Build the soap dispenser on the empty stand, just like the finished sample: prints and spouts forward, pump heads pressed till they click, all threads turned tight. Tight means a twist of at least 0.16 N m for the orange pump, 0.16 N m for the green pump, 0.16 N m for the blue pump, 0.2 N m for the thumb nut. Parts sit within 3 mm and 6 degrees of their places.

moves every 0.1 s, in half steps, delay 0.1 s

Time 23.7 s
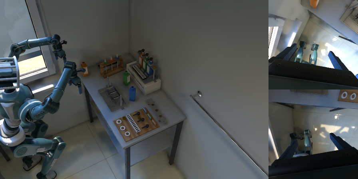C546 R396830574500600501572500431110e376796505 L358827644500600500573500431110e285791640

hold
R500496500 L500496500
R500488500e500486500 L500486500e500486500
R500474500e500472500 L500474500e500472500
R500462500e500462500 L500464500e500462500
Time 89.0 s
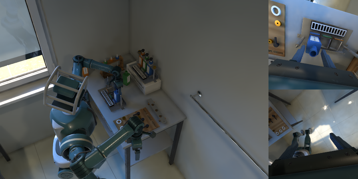C546 R503791428500600500515500401110e445757386 L470871610500600501451500587055e397811627

L517446551500490500500
L524462580500484500500
L530476600500482500500
L533486609500480500509
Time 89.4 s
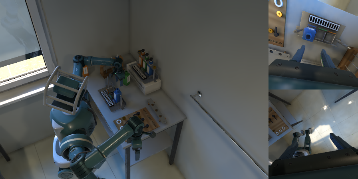C546 R503791428500600500515500401110e445757386 L475860626501600500443500582055e400810627

L533494611500478500500
L533498613502478500500
L535504613502478500500
L532512605502480500500e568492493
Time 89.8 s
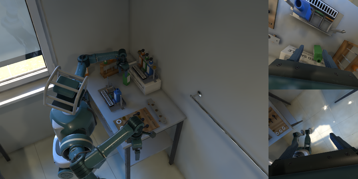C546 R503791428501600500515500401110e445757386 L481859647500600499431501573064e407810627

L527520588502484500500
L519522566504488500500
L512524539504492500500
L506520520
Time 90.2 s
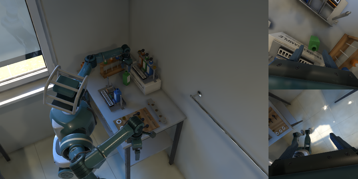C546 R503791428500600500515500401110e445756385 L486863664500600500423500564064e422810625

L503514508
L500510502
hold
hold
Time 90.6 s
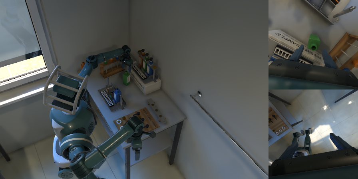C546 R503791428500600500515500401110e445756385 L487866665500600500423500564064e423810625

hold
hold
hold
L498522502
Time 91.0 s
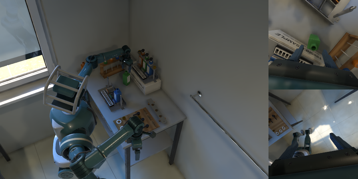C546 R503791428500600500515500401110e445756385 L487865665500600501423500564064e423810625

L498546504498500500500
L498558502
L500558500
L500550500
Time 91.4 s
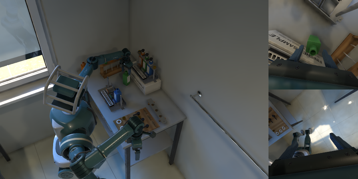C546 R503791428500600500515500401110e445756385 L486875666500600500423500564064e424813625

L500536500
L500518500
L500506500
hold
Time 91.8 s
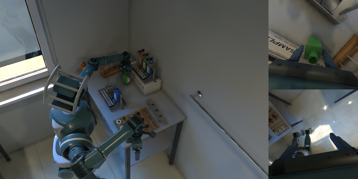C546 R503791428500600500515500401110e445756385 L486882666500600500423500564064e425815625

L500500500500500500480
hold
hold
hold
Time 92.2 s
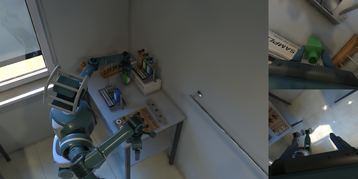C546 R503791428500600500515500401110e445756385 L486882666500600500423500564050e425815625

hold
hold
hold
hold
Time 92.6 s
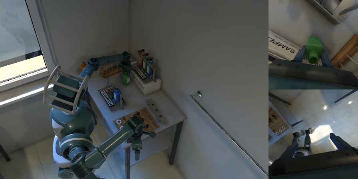C546 R503791428500600500515500401110e445756385 L486882666500600500423500564049e425815625

L495476490500512498500
L488456477500530498500
L474452456500558500500
L462458437500582502500
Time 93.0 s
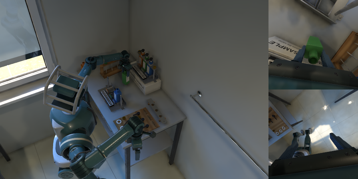C546 R503791428500600500515500401110e445756385 L484875661501600500440500580049e417813626

L457466430500594500500
L457476428498598500500
L457482426498598500500
L457486426498598502500
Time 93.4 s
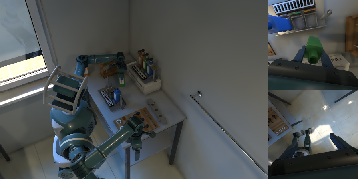C546 R503791428500600500515500401110e445756385 L475869647501600501499499600049e404811627

L457490426498598502500e447502495
L457494428498598500500e449504493
Re500502502 L461502435500588500500e455506492
L466508443500576500500
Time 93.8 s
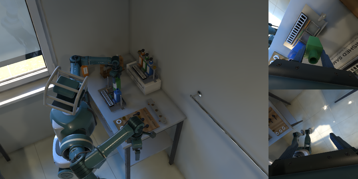C546 R503791428500600500515500401110e445757386 L465868630501600501571499570049e389811626

L478516462498552500500
L486520479498528502500
L495516490498512500500
L500512498
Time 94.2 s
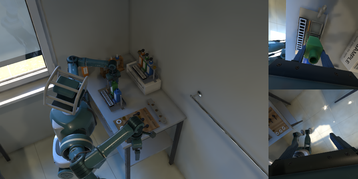C546 R503791428500600500515500401110e445757386 L462871624501600500587499549049e386811625

L500506500500500500500
hold
hold
hold
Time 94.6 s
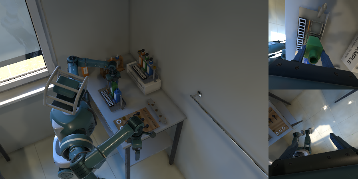C546 R503791428500600500515500401110e445757386 L462872624501600500587499549049e386811625

hold
L502506500
L502514500
L500522500
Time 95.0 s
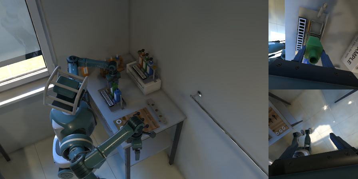C546 R503791428500600500515500401110e445757386 L462873624501600500587499549049e386811625

L498526500
L500528500
L500526500
L500516500
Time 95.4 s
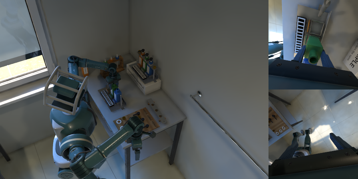C546 R503791428500600500515500401110e445757386 L462879624501600500587499549049e387811625

hold
hold
hold
L500500500500498500510
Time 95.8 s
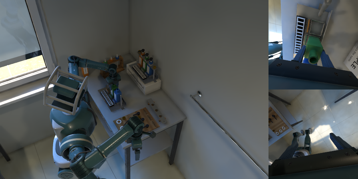C546 R503791428500600500515500401110e445757386 L462880624501600500587499549049e388811625

L500500500500498500506
hold
hold
L500484500
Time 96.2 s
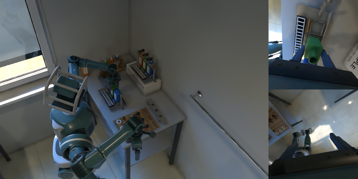C546 R503791428500600500515500401110e445757386 L462880624501600500587499550055e388811625

L500454502
L487430513500492500500
L463418536500478500500
L441424556500464500500e446504485
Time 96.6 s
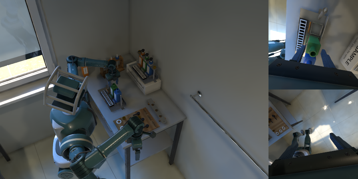C546 R503791428500600500515500401110e445757386 L460869627501600500585499553055e385811625

L427444572500454500500e442508480
L418464580500448500509e445508475
L412476585500444502500e449506477
L412486585500444502500e456504478
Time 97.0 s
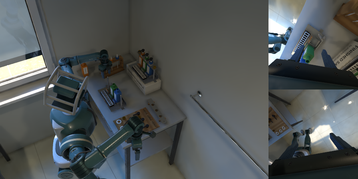C546 R503791428500600500515500401110e445757386 L443858642501600500561499580064e373812621

L412492585500446500500e462502480
L412496585500446500500e472500485
L412500587500444502500e483500490
L412504587502444502500e491500495
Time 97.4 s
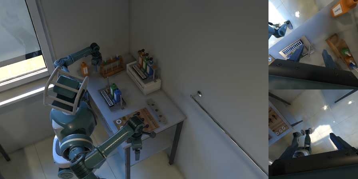C546 R503791428500600501515500401110e445757386 L421856663501600499517500598064e364813616

L412508587502444502500
L412514585502446502500
L414518585502446500500
L419520580500448500500
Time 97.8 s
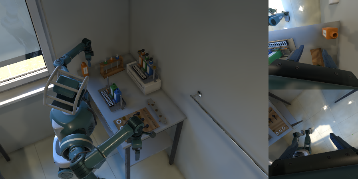C546 R503791428500600501515500401110e445757386 L402859682501600500476501597064e365812617

L431524571500456502500e540502520
L449526553502468502500e538508516
L471524533502480502500
L488520517502492502500
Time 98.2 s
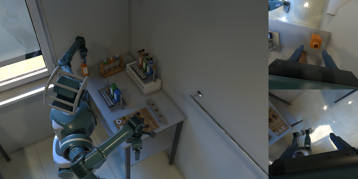C546 R503791428500600500515500401110e444757386 L391863693501600499453501588064e372812620

L497514506
L502506502502500500500
L502502500
hold
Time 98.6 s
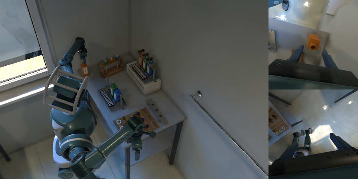C546 R503791428500600500515500401110e445757386 L390866694501600500451500587064e373813621

hold
hold
L500500500
hold
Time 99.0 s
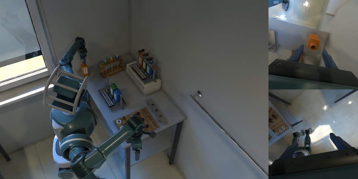C546 R503791428500600500515500401110e445757386 L390866694501600500451500587064e373813621

hold
L500524500500502500500
L498548498500506500500
L498558500
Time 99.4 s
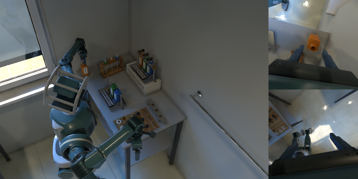C546 R503791428500600501515500401110e445757386 L390871694501600500452500588064e373814621

L498556500
L500548500
L500536500
L500518500
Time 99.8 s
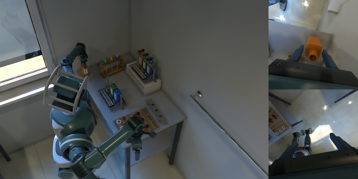C546 R503791428500600501515500401110e445757386 L390881694501600500453500588064e374815621

hold
L500500500
L500500500500500500480
hold
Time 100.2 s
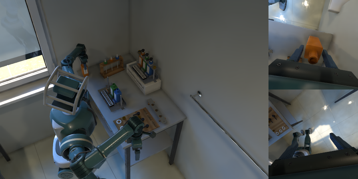C546 R503791428500600500515500401110e445757386 L390882694501600500453500588063e375816621

hold
hold
hold
hold
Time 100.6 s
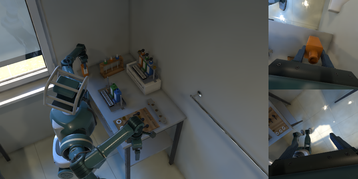C546 R503791428500600500515500401110e445757386 L390882694501600500453500588049e375816621

hold
hold
L507472493500506500500
L520444482500514500500e473494489
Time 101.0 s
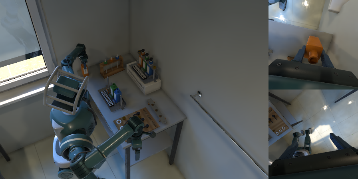C546 R503791428500600500515500401110e445757386 L390882694501600500453500588049e375816621

L543428464500528500500
L563424446500542500500
L576428434498552500500
L581436430498556500500
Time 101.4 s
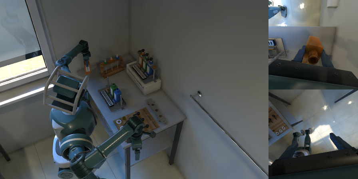C546 R503791428500600500515500401110e445756386 L400866685501600501477499597049e367813618

L585442425498560500500e496496498
L585448425498560500500e502498502
L589450425498560498500e513500507
Re502500500 L591454423498562498500e521490512
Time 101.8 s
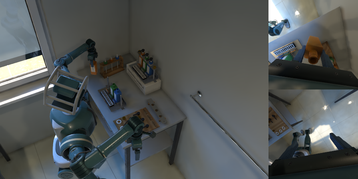C546 R503791428500600500515500401110e445757386 L418854669500600501520499598049e365812617

L591458423498562500500e529484513
L591464421498562500500
L593470421498564500500
L591478421500562500500
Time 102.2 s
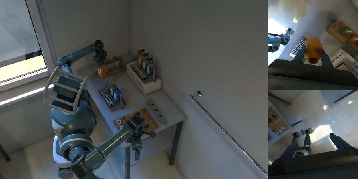C546 R503791428500600500515500401110e445757385 L438845652500600500563500578049e371810620

L580500432500554498500
L561524446498542498500
L533562471498524500500
L511594491
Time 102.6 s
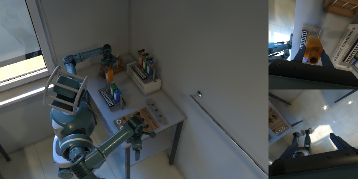C546 R503791428500600500515500401110e445757385 L454849638500600500587500549049e381809624

L500602500
L498592502e496504500
L498568502
L500542500
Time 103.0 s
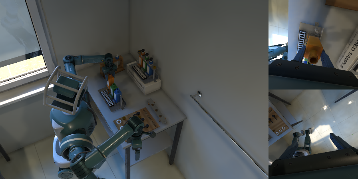C546 R503791428500600500515500401110e445757385 L454868638500600500587500549049e380809623

L498522500
L500510500
L500504500
hold
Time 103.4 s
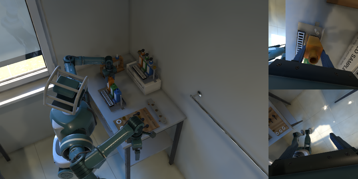C546 R503791428500600500515500401110e445757385 L454872639500600500587500549049e380809623

hold
hold
hold
L500508502
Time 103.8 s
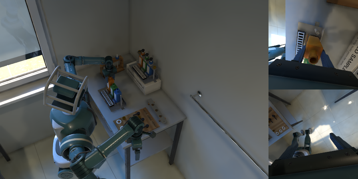C546 R503791428500600500515500401110e445757385 L454872639500600500587500549049e380809623

L500516502502500498500
L500522500
L500524500
L500528500
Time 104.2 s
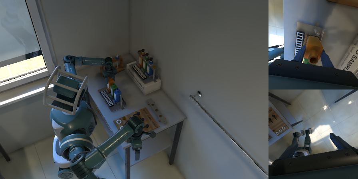C546 R503791428500600500515500401110e445757385 L454876639501600501587499549049e380809623

L500528500
L500516500
hold
L500504500
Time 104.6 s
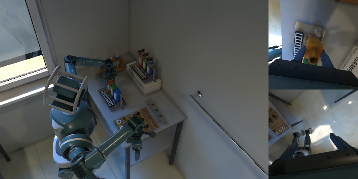C546 R503791428500600501515500401110e445757385 L454880639501600501587498549049e381809624

hold
L500500500
hold
hold
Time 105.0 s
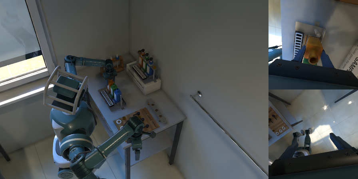C546 R503791428500600500515500401110e445757385 L454880639501600501587499549049e381809624

hold
L500500500500500500510
L500500500500500500506
hold
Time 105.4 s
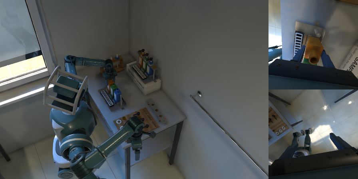C546 R503791428500600500515500401110e445757385 L454880639501600501587499549057e381809624

hold
L500498500
L500474500
L500442500
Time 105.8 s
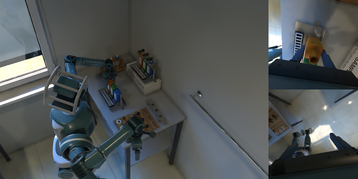C546 R503791428500600500515500401110e445757385 L454879639501600501587499549055e381809624

L498422500
L498418500
L500446500
L500480500
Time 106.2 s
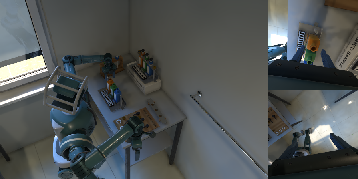C546 R503791428500600500515500401110e445757385 L454863639502600501587498549055e379808623

hold
hold
hold
B501499500
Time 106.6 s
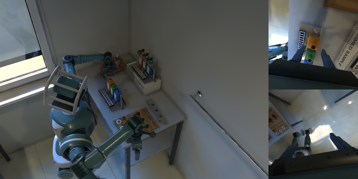C546 R503791428500600500515500401110e445757385 L453862639501600501587498549055e379808623

B503499500
B504498500
B505497500
B506497500
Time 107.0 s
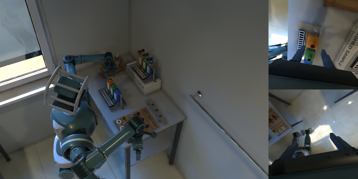C546 R504791427500600500515500401110e446757385 L455862638501600501587498549055e380808623

B507496499
B508496499
B509496500
B509495500
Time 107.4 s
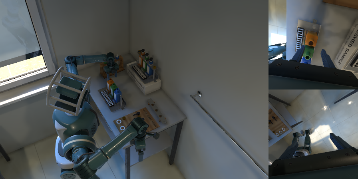C546 R508791426500600501515500401110e449757384 L459862637501600501587498549055e384808622

B509495500
B509495500
B509496499
B508496499
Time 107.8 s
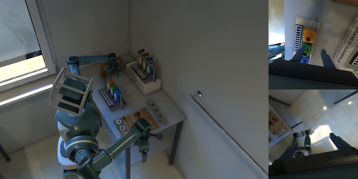C546 R512791424500600500515500401110e453757383 L463862636501600501587498549055e388808620

B507497500
B505497500
B504498500
B503498500
